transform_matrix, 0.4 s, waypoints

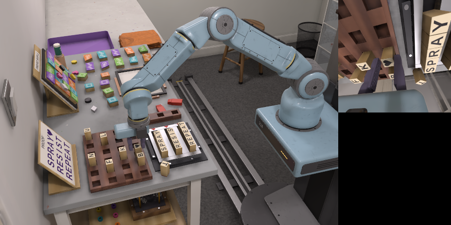R 672 54 37, 0 0 -100, -100 -2 0, 29. Base. Camera 779 939 794, -18 -79 -58, -97 25 -3
matrix: 0.024 -1.000 0.001 0.672 -1.000 -0.024 0.001 0.054 -0.001 -0.001 -1.000 0.037; gripper: 0.029
base: 0.000 0.000 0.000

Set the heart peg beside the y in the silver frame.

matrix: 0.025 -1.000 0.002 0.674 -1.000 -0.025 0.001 0.055 -0.001 -0.003 -1.000 0.032
